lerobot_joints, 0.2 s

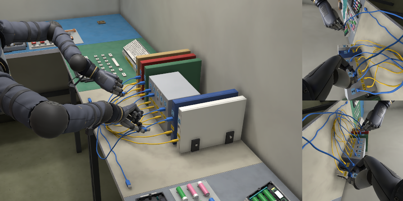R joints 101 67 -127 119 12 -23 20, 555 -249 170, 70 -22 -68, 31 95 2, 2, tips 15 35 124, 16 58 126, 6 45 62, -10 43 56, -22 42 51. L joints 74 34 -94 116 17 -57 15, 556 32 171, 70 22 -68, -31 95 -2, 1, tips 15 -35 124, 16 -58 126, 7 -45 63, -10 -43 56, -22 -41 51. Torso joints 783. Base. Camera 167 -1375 983, 31 81 -50, 94 -35 1
{"right_j1.pos": 101.1, "right_j2.pos": 66.5, "right_j3.pos": -127.4, "right_j4.pos": 119.3, "right_j5.pos": 12.4, "right_j6.pos": -23.1, "right_j7.pos": 20.3, "right_grip.pos": 2, "right_thumb_x.pos": 15.3, "right_thumb_y.pos": 34.8, "right_thumb_z.pos": 124.2, "right_index_x.pos": 15.6, "right_index_y.pos": 58.1, "right_index_z.pos": 126.1, "right_middle_x.pos": 6.5, "right_middle_y.pos": 45.0, "right_middle_z.pos": 62.5, "right_ring_x.pos": -10.4, "right_ring_y.pos": 42.8, "right_ring_z.pos": 55.9, "right_little_x.pos": -21.8, "right_little_y.pos": 41.6, "right_little_z.pos": 51.0, "left_j1.pos": 73.8, "left_j2.pos": 34.4, "left_j3.pos": -94.5, "left_j4.pos": 116.0, "left_j5.pos": 16.6, "left_j6.pos": -57.4, "left_j7.pos": 15.3, "left_grip.pos": 2, "left_thumb_x.pos": 15.2, "left_thumb_y.pos": -35.1, "left_thumb_z.pos": 124.4, "left_index_x.pos": 15.6, "left_index_y.pos": -58.3, "left_index_z.pos": 126.1, "left_middle_x.pos": 6.5, "left_middle_y.pos": -44.8, "left_middle_z.pos": 62.9, "left_ring_x.pos": -10.1, "left_ring_y.pos": -42.6, "left_ring_z.pos": 56.1, "left_little_x.pos": -21.8, "left_little_y.pos": -41.3, "left_little_z.pos": 51.2, "t1.pos": 783.4, "forward.pos": 0.0, "left.pos": 0.0, "turn_left.pos": 0.0}

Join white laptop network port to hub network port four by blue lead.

{"right_j1.pos": 103.2, "right_j2.pos": 60.2, "right_j3.pos": -131.0, "right_j4.pos": 108.9, "right_j5.pos": 14.2, "right_j6.pos": -9.7, "right_j7.pos": 18.7, "right_grip.pos": 0, "right_thumb_x.pos": 16.3, "right_thumb_y.pos": 45.3, "right_thumb_z.pos": 121.2, "right_index_x.pos": 17.6, "right_index_y.pos": 46.6, "right_index_z.pos": 122.1, "right_middle_x.pos": 6.5, "right_middle_y.pos": 45.0, "right_middle_z.pos": 62.4, "right_ring_x.pos": -10.1, "right_ring_y.pos": 42.8, "right_ring_z.pos": 56.0, "right_little_x.pos": -21.3, "right_little_y.pos": 41.3, "right_little_z.pos": 51.3, "left_j1.pos": 75.8, "left_j2.pos": 30.8, "left_j3.pos": -95.8, "left_j4.pos": 105.7, "left_j5.pos": 22.0, "left_j6.pos": -44.0, "left_j7.pos": 8.4, "left_grip.pos": 0, "left_thumb_x.pos": 17.1, "left_thumb_y.pos": -54.0, "left_thumb_z.pos": 117.5, "left_index_x.pos": 18.6, "left_index_y.pos": -40.1, "left_index_z.pos": 118.8, "left_middle_x.pos": 6.5, "left_middle_y.pos": -44.8, "left_middle_z.pos": 62.9, "left_ring_x.pos": -10.2, "left_ring_y.pos": -42.7, "left_ring_z.pos": 55.7, "left_little_x.pos": -21.1, "left_little_y.pos": -40.5, "left_little_z.pos": 51.8, "t1.pos": 784.1, "forward.pos": -0.1, "left.pos": 0.0, "turn_left.pos": 0.0}
